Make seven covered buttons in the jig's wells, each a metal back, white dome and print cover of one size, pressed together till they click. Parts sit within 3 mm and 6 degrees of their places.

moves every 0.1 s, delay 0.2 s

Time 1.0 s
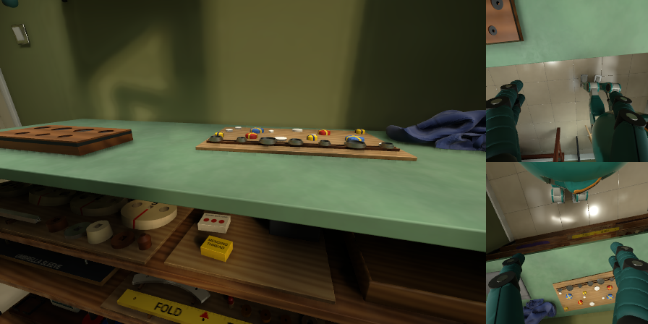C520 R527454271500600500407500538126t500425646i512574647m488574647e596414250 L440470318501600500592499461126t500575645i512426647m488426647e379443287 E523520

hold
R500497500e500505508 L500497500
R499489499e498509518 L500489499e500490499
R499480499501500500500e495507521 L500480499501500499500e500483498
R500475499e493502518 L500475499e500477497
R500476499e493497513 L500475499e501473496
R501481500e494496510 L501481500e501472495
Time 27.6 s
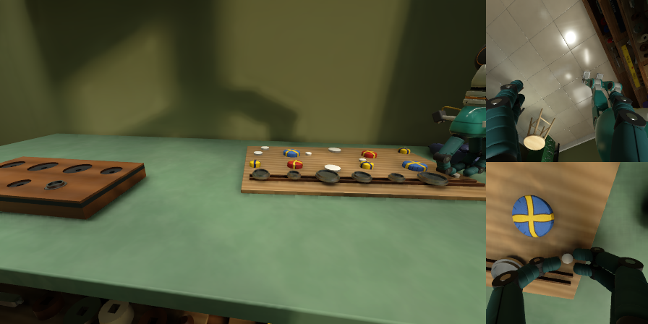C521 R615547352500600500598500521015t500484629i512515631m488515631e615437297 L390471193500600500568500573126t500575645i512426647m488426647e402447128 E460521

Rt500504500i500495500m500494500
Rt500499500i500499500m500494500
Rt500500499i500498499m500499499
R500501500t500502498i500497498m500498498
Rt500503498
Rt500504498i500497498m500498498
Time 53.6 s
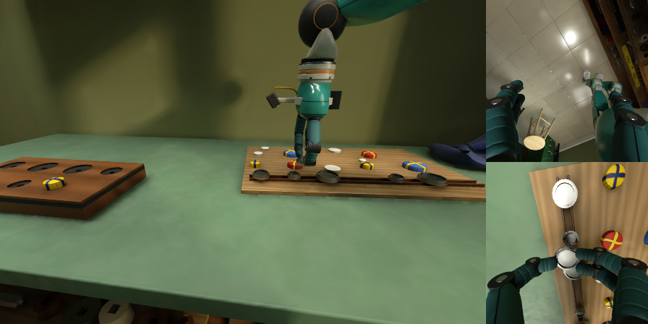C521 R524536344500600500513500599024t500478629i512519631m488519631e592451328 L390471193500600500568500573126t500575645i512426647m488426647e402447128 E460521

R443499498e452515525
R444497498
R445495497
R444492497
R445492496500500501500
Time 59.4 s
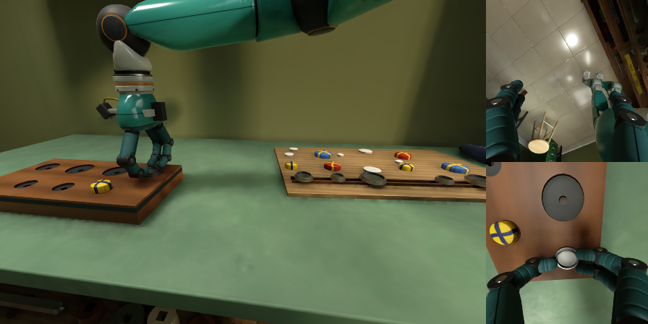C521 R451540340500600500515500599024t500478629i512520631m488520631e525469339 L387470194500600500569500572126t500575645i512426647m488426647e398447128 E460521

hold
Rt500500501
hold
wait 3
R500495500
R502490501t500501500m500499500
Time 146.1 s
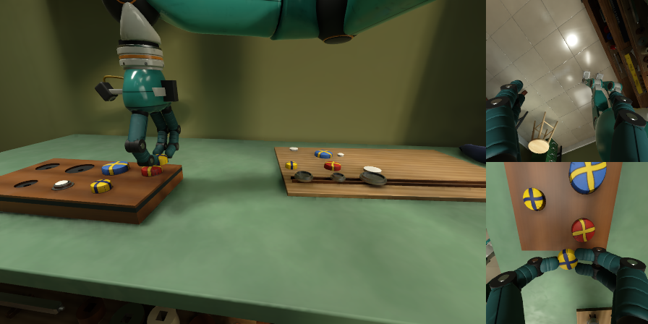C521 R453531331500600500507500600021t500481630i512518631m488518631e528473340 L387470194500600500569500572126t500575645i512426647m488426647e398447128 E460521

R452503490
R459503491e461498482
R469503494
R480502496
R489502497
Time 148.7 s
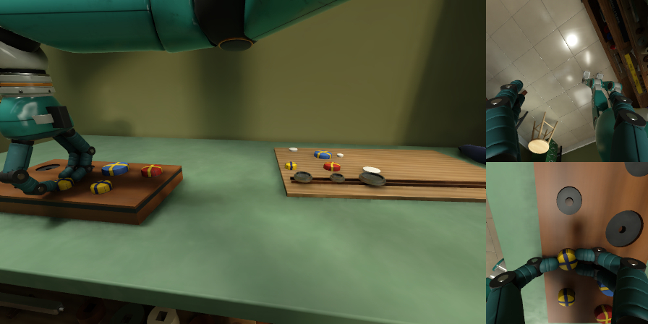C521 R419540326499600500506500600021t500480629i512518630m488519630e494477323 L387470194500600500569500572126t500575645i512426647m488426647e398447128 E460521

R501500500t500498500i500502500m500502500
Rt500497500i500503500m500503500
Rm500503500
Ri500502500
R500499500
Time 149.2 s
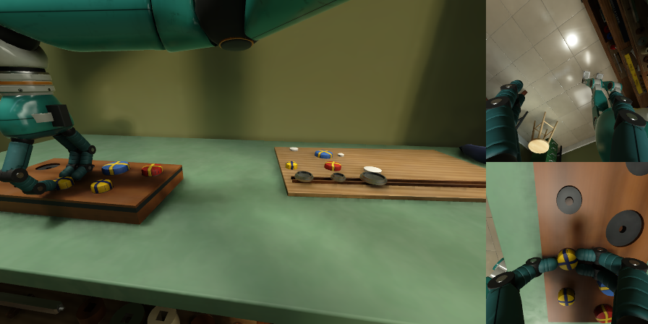C521 R419539326500600500506500600025t500478629i512520630m488520630e494477323 L387470194500600500569500572126t500575645i512426647m488426647e398447128 E460521

R500494500
R502489501
R511484504
R523483507t500496500i500504500m500504500
R536487511t500491501i500508500m500508500e535492525
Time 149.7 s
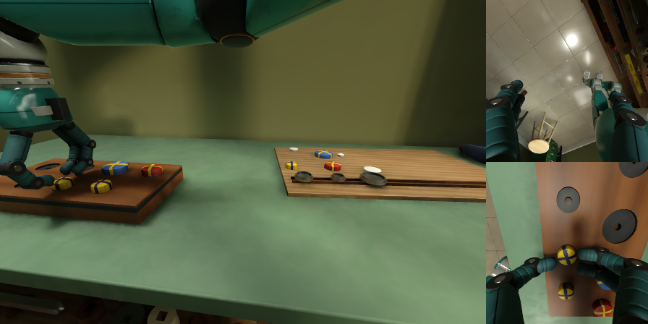C521 R421535326500600500506500600027t500477629i512522630m488521630e496475325 L387470194500600500569500572126t500575645i512426647m488426647e398447128 E460521

R545492514i500508500e543494526
R551496515499501500500t500495501e551497525
R553499515t500498500
R554501513500501499500
R553500512500501499500
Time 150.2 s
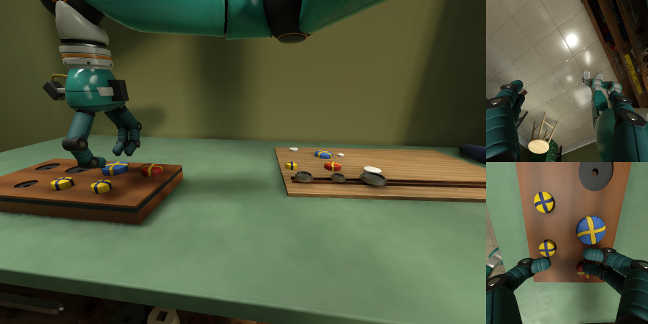C521 R445531333499600500507500600044t500469630i512530630m488529630e521473338 L387470194500600500569500572126t500575645i512426647m488426647e398447128 E460521

R553500512
R553500511499501499500
R553501510e552489501
R554502509500501500500
R554503508500502500500
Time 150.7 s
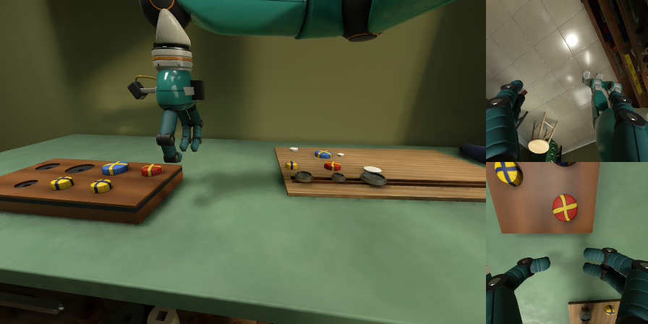C521 R474531339500600500508500600044t500469629i512530630m488529630e549469342 L387470194500600500569500572126t500575645i512426647m488426647e398447128 E460521

R554506507
R554508506500501499500
R554508505500501499500
R554508504
R554508503500501500500
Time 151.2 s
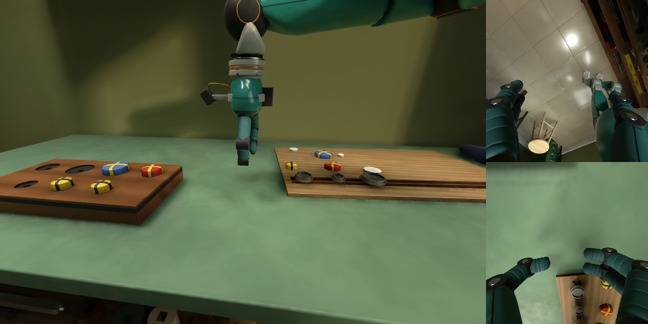C521 R504534343500600500511500599044t500469630i512530630m488529630e577462335 L387470194500600500569500572126t500575645i512426647m488426647e398447128 E460521

R554506502500502500500
R555503501
R555501500
R555500500499501500500
R554501499
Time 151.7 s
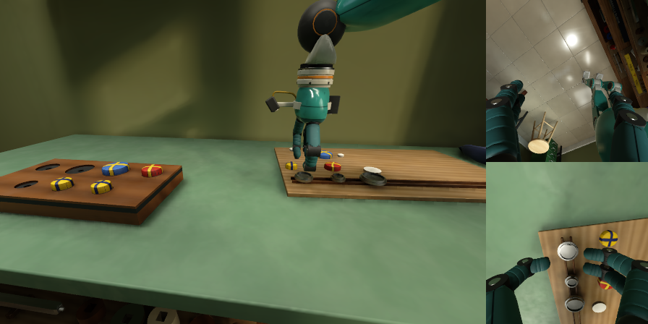C521 R533537343500600500513500599044t500469630i512530630m488529630e597446320 L387470194500600500569500572126t500575645i512426647m488426647e398447128 E460521

R551501498e514474470
R544501497
R536501497
R526502498500501499500
R516501499
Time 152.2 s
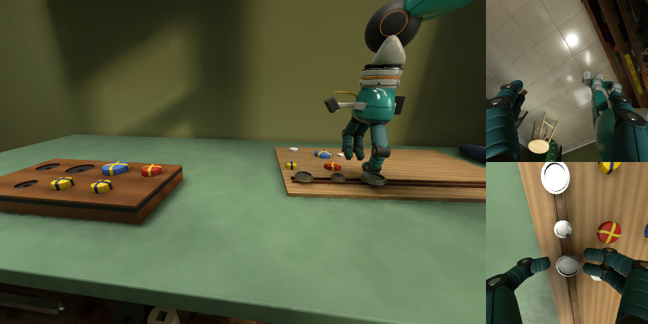C521 R559537342499600500514500599044t500469630i512530630m488529630e604432304 L387470194500600500569500572126t500575645i512426647m488426647e398447128 E460521

R508500500
hold
hold
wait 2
R499505499
R499510498
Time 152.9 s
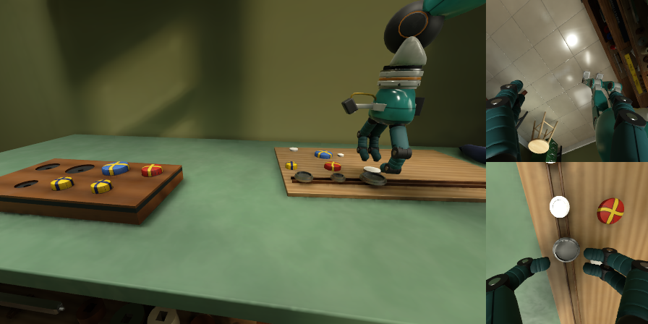C521 R563538342500600500515500599044t500469630i512530630m488529630e604430302 L387470194500600500569500572126t500575645i512426647m488426647e398447128 E460521

R500513498
R500512500
R500509500
R500506500t500506500i500496500m500496500
R500503500t500507500i500495500m500495500
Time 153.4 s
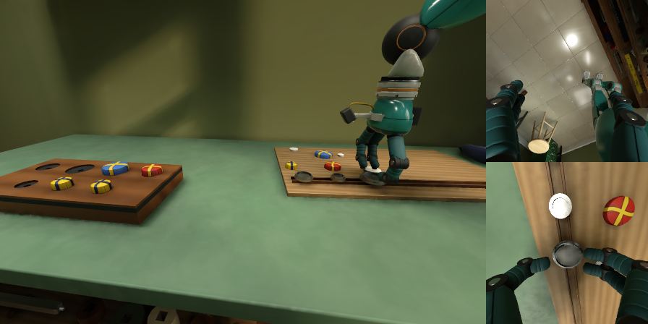C521 R563543341500600500515500599044t500469630i512530630m488529630e603433306 L387470194500600500569500572126t500575645i512426647m488426647e398447128 E460521

Ri500495500
R500501500i500495500m500495500
Rt500497500i500498500m500500501
Rt500499499m500499499
Rt500501499i500498499m500498499
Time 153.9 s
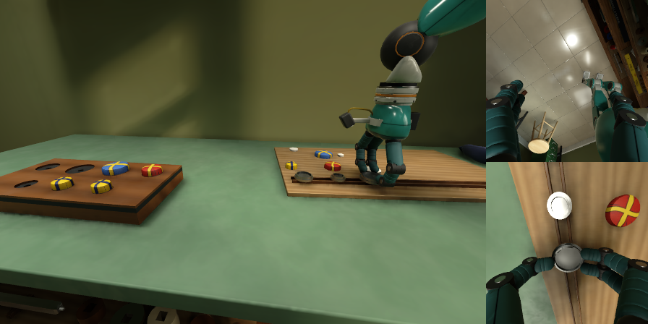C521 R563544341500600500515500599034t500474630i512525631m488525631e603433306 L387470194500600500569500572126t500575645i512426647m488426647e398447128 E460521

hold
Rt500503499i500498499m500497499
R500497500i500497499
R500492500
R495486501t500504499m500497499
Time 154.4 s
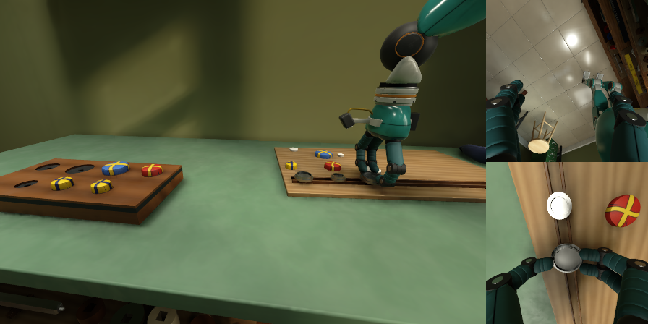C521 R563544341500600500515500599034t500473629i512524630m488524630e603433306 L387470194500600500569500572126t500575645i512426647m488426647e398447128 E460521

R486481502
R473481503
R460486505
R450493506
R446498506
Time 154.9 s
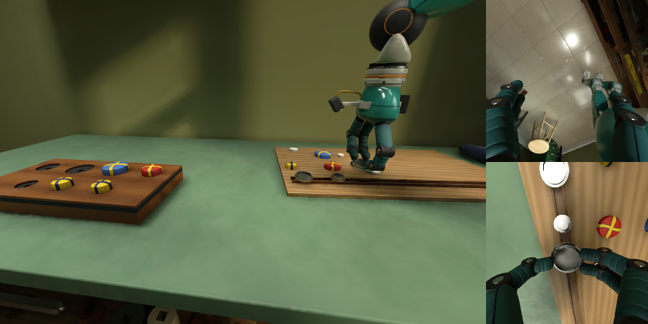C521 R552535343500600500515500599034t500474629i512524630m488524630e602434308 L387470194500600500569500572126t500575645i512426647m488426647e398447128 E460521

R445500505
R445500503
R445498502
R446496501i500496499m500496499e467530529
R446494500t500504498e460525527
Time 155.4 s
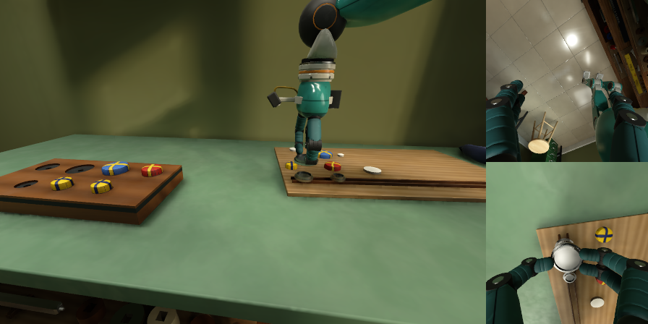C521 R523535345501600500515500599034t500474629i512524630m488524630e591453326 L387470194500600500569500572126t500575645i512426647m488426647e398447128 E460521

R446492499
R446492498500500501500
R446493497
R446493497
R446495495
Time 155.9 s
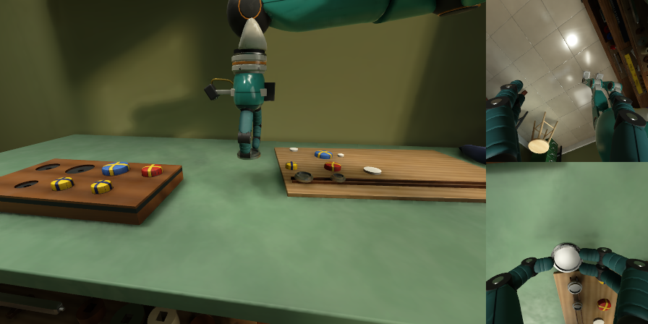C521 R493531345500600500515500599034t500473629i512524630m488524630e568465339 L387470194500600500569500572126t500575645i512426647m488426647e398447128 E460521

R447497494
R447498493
R453498494e453503500
R460498494
R470498495
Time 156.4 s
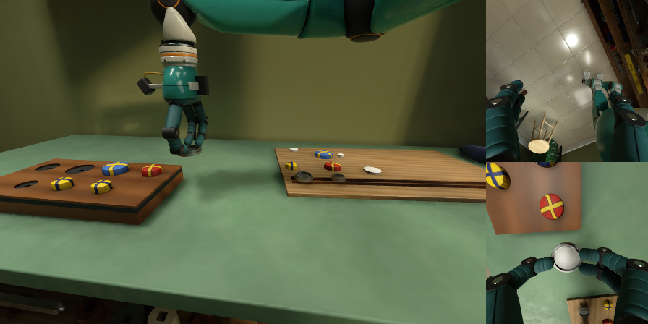C521 R465529342500600500514500599034t500473629i512524630m488524630e540471342 L387470194500600500569500572126t500575645i512426647m488426647e398447128 E460521

R480498496
R490499498
hold
R499500500
hold
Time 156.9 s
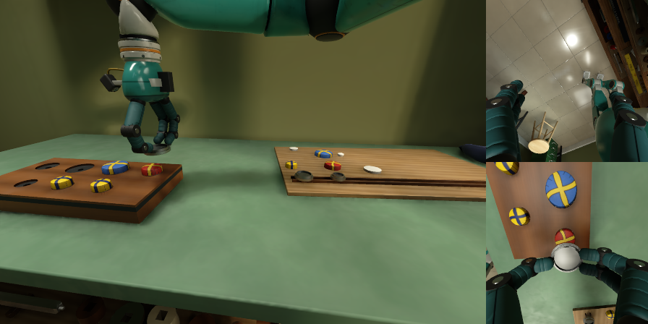C521 R455528340500600500514500599034t500473629i512524630m488524630e530471341 L387470194500600500569500572126t500575645i512426647m488426647e398447128 E460521

hold
B502502500
B507507500
B515515500
B523522500
R497501500 B529528500
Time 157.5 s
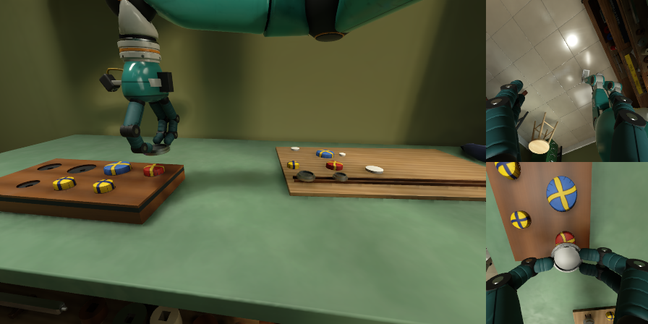C521 R457533342499600500514500599034t500473629i512524630m488524630e531477343 L390475195500600500569500573126t500575645i512426647m488426647e400452130 E460521

B533531500
B534532500
B532530500
B527527499
B522521499
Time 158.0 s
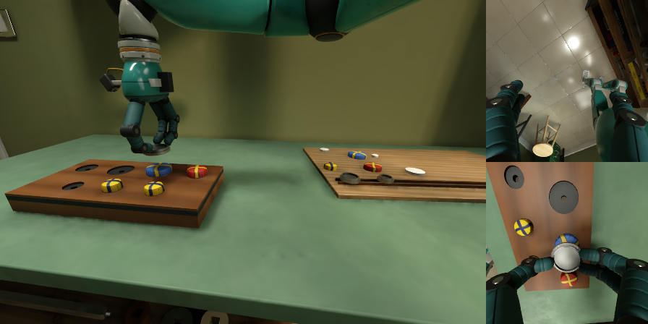C521 R454528339500600500513500599034t500473629i512524630m488524630e530472340 L387471192500600500568500573126t500575645i512426647m488426647e400447126 E460521

B515514500
B507506500
hold
hold
hold
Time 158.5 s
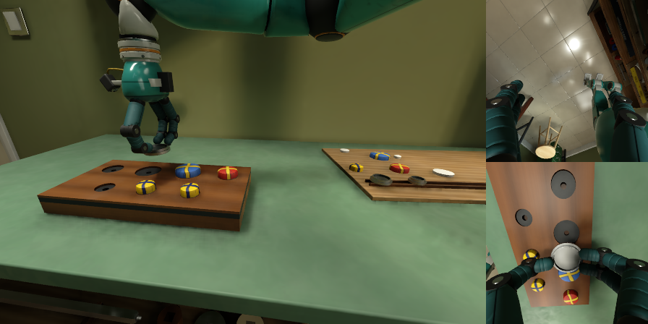C521 R458523337500600500513500599034t500473629i512524630m488524630e534466338 L391465190500600500569500573126t500575645i512426647m488426647e403442125 E460521

hold
hold
hold
hold
R499504500
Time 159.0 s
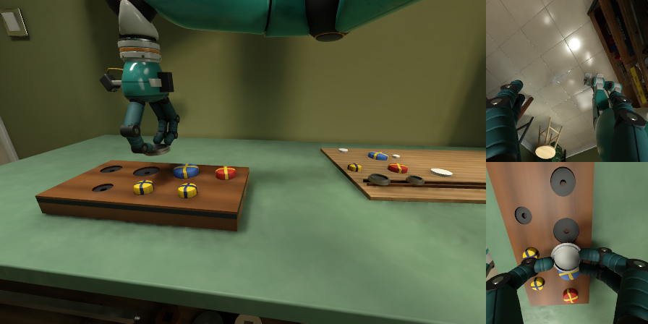C521 R459530341500600500515500599034t500473629i512524630m488524630e535473341 L390472195500600500570500572126t500575645i512426647m488426647e401448129 E460521

R498508500
R499510500
R500509500
hold
R500502500
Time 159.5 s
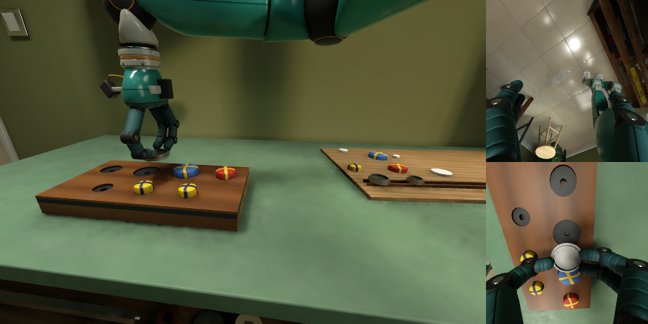C521 R459533341500600500515500599034t500473629i512524630m488524630e534475341 L390472195500600500570500572126t500575645i512426647m488426647e401448129 E460521

hold
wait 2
R493503501
R486507502
R484509502
R486510503
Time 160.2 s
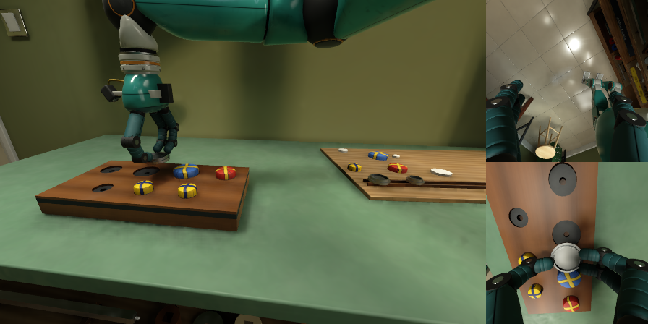C521 R457535341500600500515500599034t500473629i512524630m488524630e531476340 L390472195500600500570500572126t500575645i512426647m488426647e401448129 E460521

R491509502
R496508501
R499506500
R499505500
R500504500
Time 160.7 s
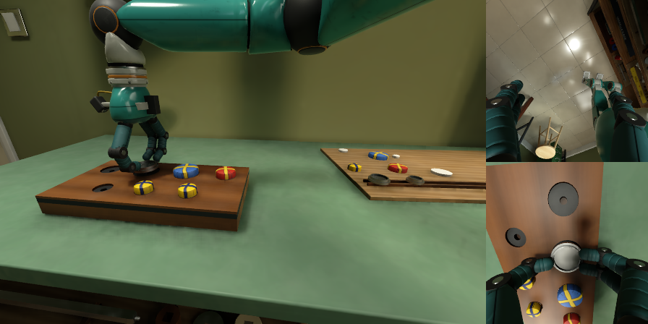C521 R452539342500600500515500599034t500473629i512524630m488524630e527478339 L390472195500600500570500572126t500575645i512426647m488426647e401448129 E460521

R500504500i500498500m500497499
Rt500501500i500499500m500499500
Rt500499500i500501500m500501500
Rt500497500i500502500m500502500
Rt500496500i500504500m500504500
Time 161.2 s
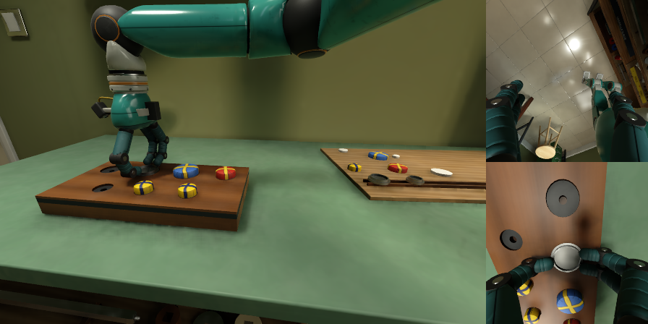C521 R452541342500600500515500599034t500474629i512524631m488524631e527479338 L390472195500600500570500572126t500575645i512426647m488426647e401448129 E460521

Rt500497500
hold
hold
hold
hold
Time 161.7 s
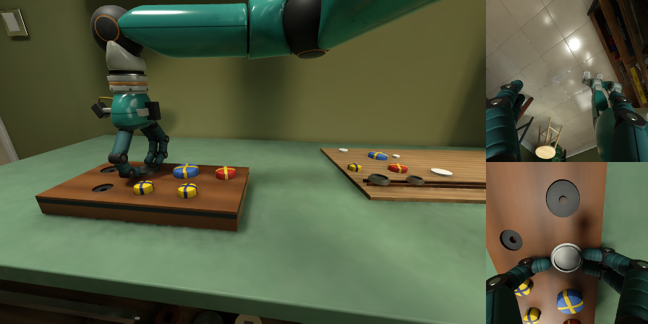C521 R452541342500600500515500599041t500470629i512528631m488528631e527479338 L390472195500600500570500572126t500575645i512426647m488426647e401448129 E460521

Rt500501500
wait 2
R501494500
R503488500
R512483501500501500500t500502499i500498499m500498499
R524481502500502500500t500502500i500498500m500497500
R538485503500504500500i500498500m500498500
R549492503500505499500t500503499i500497499m500497499e547489508
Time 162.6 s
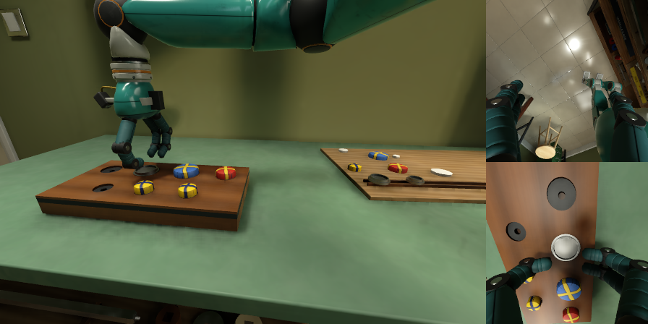C521 R457535342500600500516500599038t500472629i512527630m488527630e532476340 L390472195500600500570500572126t500575645i512426647m488426647e401448129 E460521

R554497504499506499500t500500501i500499500m500499500
R555499504499507500500t500502500i500498500m500498500
R556499504500507500500t500500501i500500501m500501501
R556500504500508499500
R556500504499509500500i500501500
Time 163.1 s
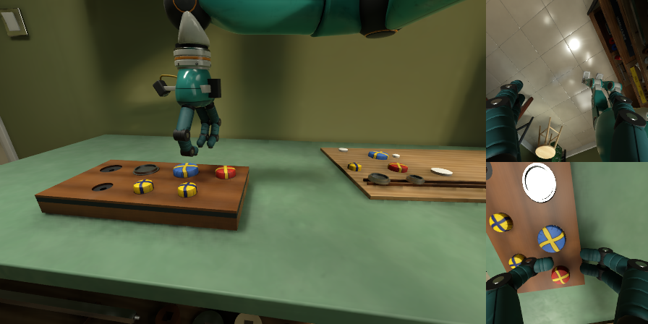C521 R486532344500600501527500596034t500474629i512525630m488525630e561470341 L390471195500600500570500572126t500575645i512426647m488426647e401448129 E460521

R555500504499509500500
R556500504500509499500
R556500504500509499500
R556501504500510500500
R555503504500510500500
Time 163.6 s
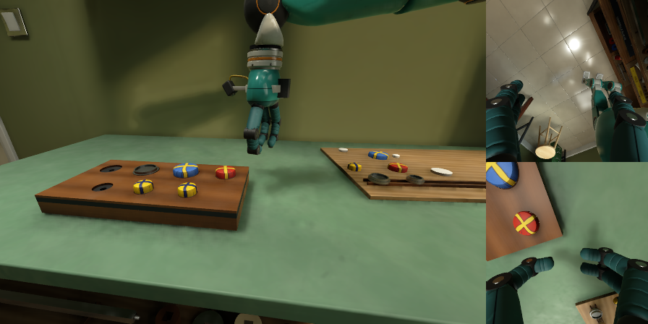C521 R516532346500600500543500590035t500474630i512526631m488526631e588459331 L390471195500600500570500572126t500575645i512426647m488426647e401448129 E460521

R555506504500510500500
R555508504500509500500
R556508504500509500500
R555508504499510500500
R556507504499510499500e512478475
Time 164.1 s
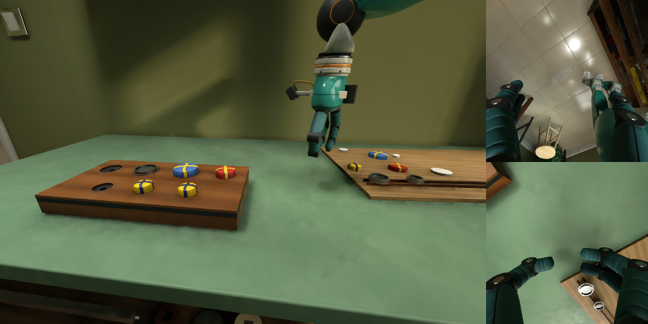C521 R546535348500600500559500581035t500474630i512526631m488526631e603441314 L390471195500600500570500572126t500575645i512426647m488426647e401448130 E460521

R556506504500509499500
R555503504500508500500
R556501503500508500500
R556499503500508500500
R556500504500507500500
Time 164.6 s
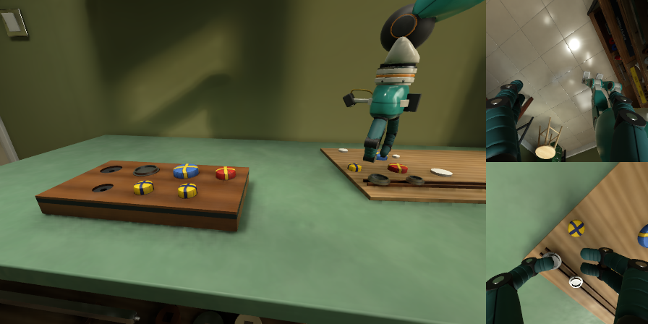C521 R576538350500600500572500569035t500474630i512526631m488526631e608431302 L390472195500600500570500572126t500575645i512426647m488426647e401448129 E460521

R555501504500506500500
R552503503500506499500
R546504503500505499500
R537504502
R526503502500501500500
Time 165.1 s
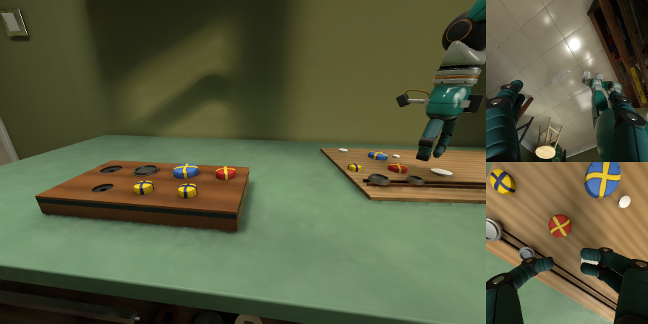C521 R605539351500600500580500560035t500474630i512526631m488526631e610429297 L390472195500600500570500572126t500575645i512426647m488426647e401449129 E460521

R516502501
R508502500
hold
R500500500
hold
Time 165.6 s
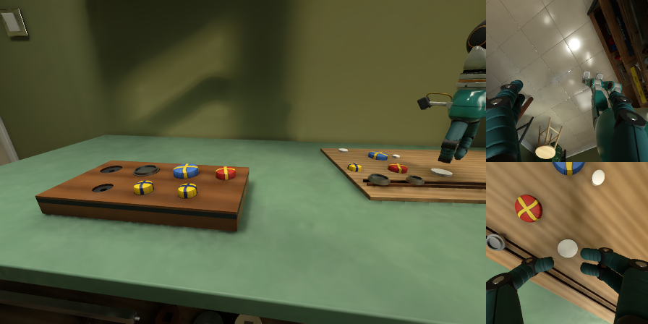C521 R613540352500600500580500559035t500474630i512526631m488526631e611431297 L390472195500600500570500572126t500575645i512426647m488426647e401449129 E460521

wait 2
R499506501
R499513502
R499516502
R499515501
R500512501
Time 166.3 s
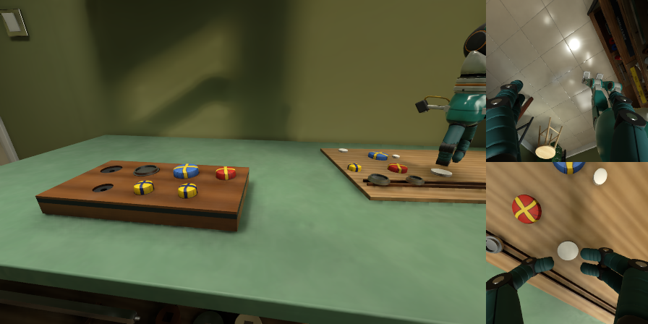C521 R613544352500600499580500559035t500474630i512526631m488526631e610433300 L390472195500600500570500572126t500575645i512426647m488426647e401448129 E460521

R500507500t500504500i500496500m500496500
R500504500t500505500i500495500m500495500
Ri500495500m500495500
R500501500t500503500i500495500m500495500
Rt500498500i500499500m500499500
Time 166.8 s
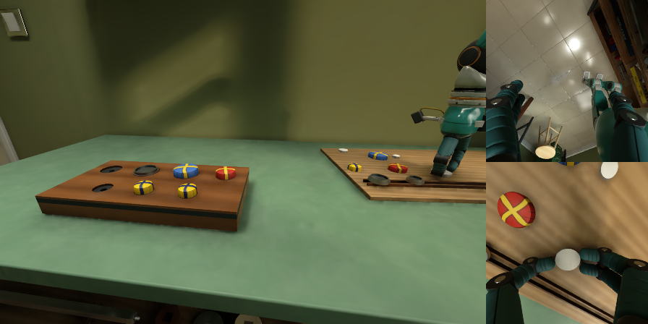C521 R612548352500600500580500559028t500477630i512523631m488523631e610435302 L390472195500600500570500572126t500575645i512426647m488426647e401448129 E460521

Rt500500499i500498499m500498499
Rt500502498i500497498m500497498
R500500500t500504498i500497498m500496498
R500495500
R498488500t500505498i500496498m500495498e504496491
R491482499501499500500i500496499
R482478498501498500500
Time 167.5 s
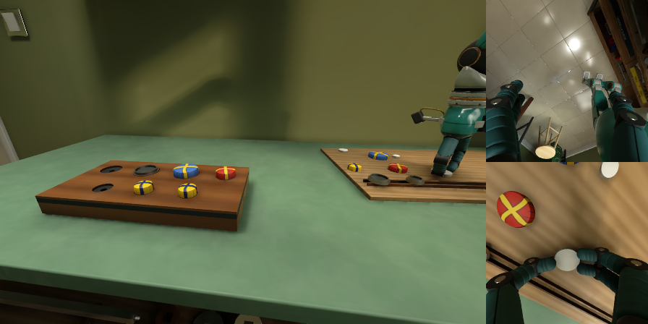C521 R612547352500600500580500559027t500477629i512521630m488521630e611434300 L390472195500600500570500572126t500575645i512426647m488426647e401448129 E460521

R468482497500497500500
R455488497499495500500
R448494497499494500500
R446499496500493500500
R445501496500492500500
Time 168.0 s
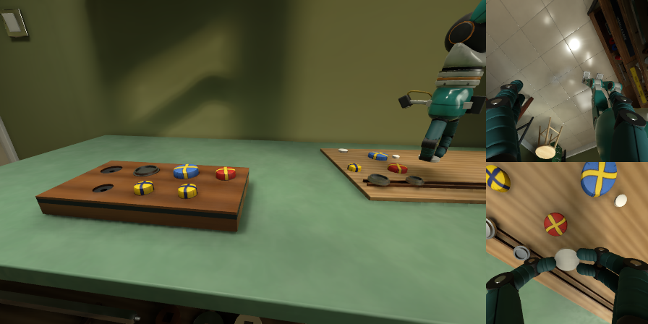C521 R596538351500600500577500564027t500477629i512521630m488521630e609429298 L390472195500600500570500572126t500575645i512426647m488426647e401449129 E460521

R445500496500492500500
R446499496500492501500
R446499496500491501500
R446497496500491500500
R445494496500491500500
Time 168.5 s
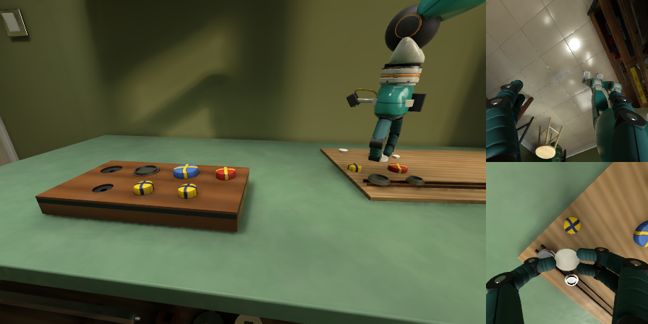C521 R567538349500600500566500575027t500477629i512521630m488520630e606434307 L390472195500600500570500572126t500575645i512426647m488426647e401448129 E460521

R445492495500490501500
R446492495500490501500
R446492496499490500500
R446493496499490500500
R446495496500490500500e467532531
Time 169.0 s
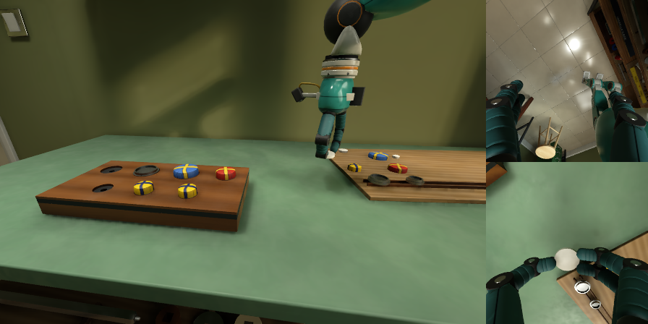C521 R537534347500600500551500586027t500477629i512521630m488520630e600449321 L390472195500600500570500572126t500575645i512426647m488426647e401448129 E460521

R445497495500491500500e461529530
R445499495500491500500
R446501495500491500500
R446500496500491501500
R445500496500491501500
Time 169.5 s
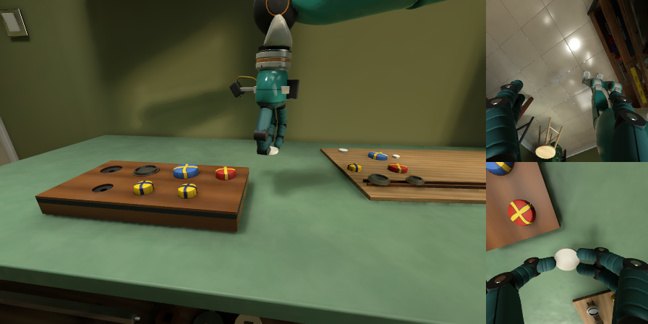C521 R508532345500600500535500594027t500477629i512521630m488520630e579465336 L390472195500600500570500572126t500575645i512426647m488426647e401449129 E460521

R446500495501492500500
R446501495501493500500
R447502495500494500500e447509503
R449503496500495500500
R456503497500496501500
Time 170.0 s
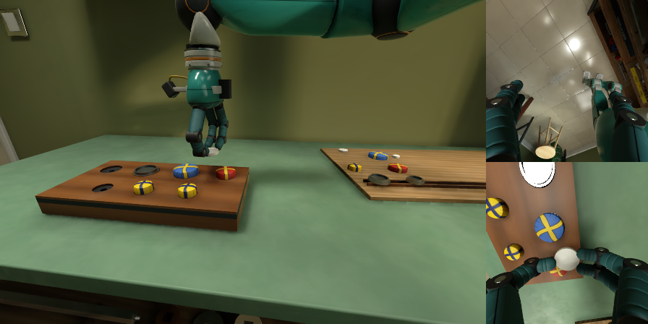C521 R478533343500600500520500598027t500477629i512521630m488520630e550474342 L390472195500600500570500572126t500575645i512426647m488426647e401448129 E460521

R465505497500497501500
R476503498
R484502498
hold
R498501500
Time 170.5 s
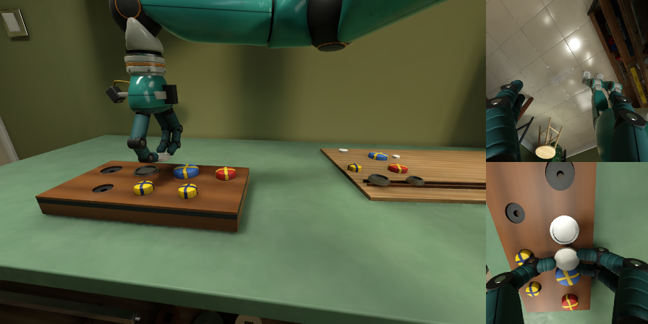C521 R459534341500600500515500599027t500477629i512521630m488520630e533477340 L390472195500600500570500572126t500575645i512426647m488426647e401448129 E460521

hold
hold
hold
R495503501
R489505502
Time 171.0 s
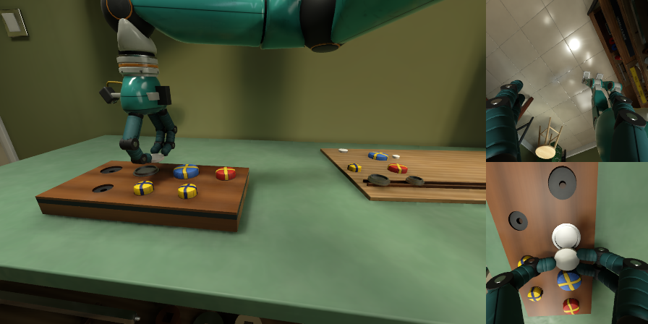C521 R457535341500600500515500599027t500477629i512521630m488520630e533477340 L390472195500600500570500572126t500575645i512426647m488426647e401449129 E460521

R487507502
R488507502
R492507501
R496506501501499500500
R499506500
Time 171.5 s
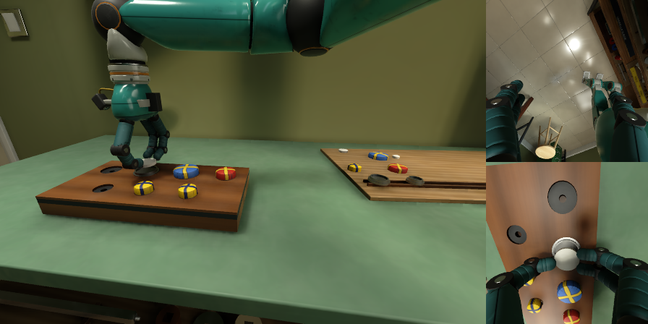C521 R452538342500600500515500599027t500477629i512521630m488520630e527479339 L390472195500600500570500572126t500575645i512426647m488426647e401448129 E460521

R500506500500500500500
R500505500
R500503500t500504498m500497499
Rt500501500i500499500m500499500
Rt500499500i500501500m500501500
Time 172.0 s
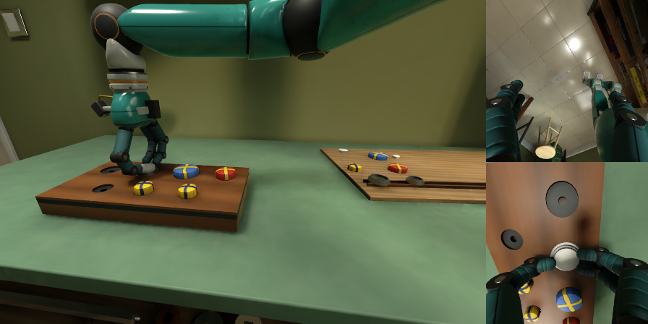C521 R452541342500600500515500599027t500477629i512521630m488520630e527480338 L390472195500600500570500572126t500575645i512426647m488426647e401449129 E460521

Rt500498500i500502500m500502500
Rt500497500i500503500m500503500
Ri500503500m500503500
hold
hold
